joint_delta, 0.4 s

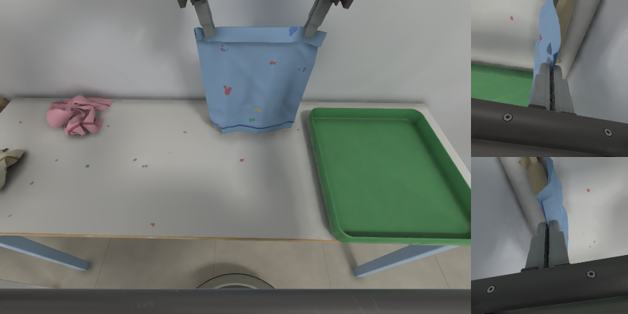R joints 128 17 -115 77 -72 40 63, 605 -152 336, 9 20 -97, -100 2 -9, 2. L joints 127 5 -114 68 -70 42 66, 607 55 335, 8 -20 -98, 100 -2 9, 2. Torso joints 642. Base. Head 0 55. Camera 122 0 567, 57 0 -82, 0 -100 0

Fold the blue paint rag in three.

R484521511550519465535501 L479523522551511455531501 B500500500 E500500
